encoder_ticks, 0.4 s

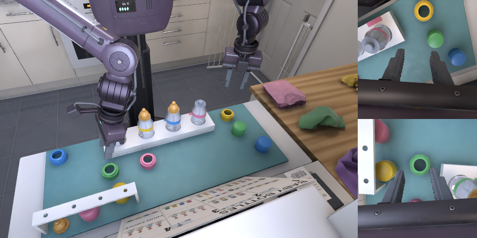R joints 113 18 -133 95 -71 11 62, 505 -197 154, 4 -32 -95, -99 -15 0, 39. L joints 122 55 -123 117 -77 13 118, 429 256 224, 0 0 -100, 50 87 0, 39. Torso joints 773. Base. Camera 905 -138 670, -63 26 -73, 35 94 3
3338,2251,533,3127,1246,2173,2752,39,3440,2679,652,3375,1169,2201,3388,39,773,0,0,2048

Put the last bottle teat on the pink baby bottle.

3278,2323,504,3172,1273,1823,2413,39,3440,2678,652,3375,1170,2201,3389,39,774,0,0,2048
